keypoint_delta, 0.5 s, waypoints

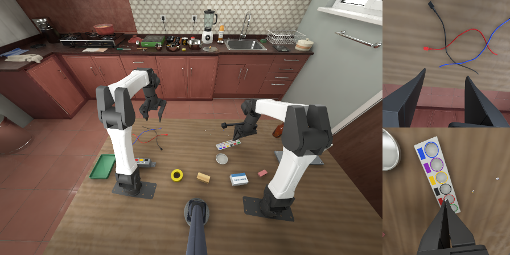R 250 605 437, -5 100 -2, -22 1 98, 3. L -217 522 515, 0 100 -1, -99 0 13, 75. Camera 643, 0 75 66, 100 0 0

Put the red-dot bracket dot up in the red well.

R507502499484500502486499494 L500500500
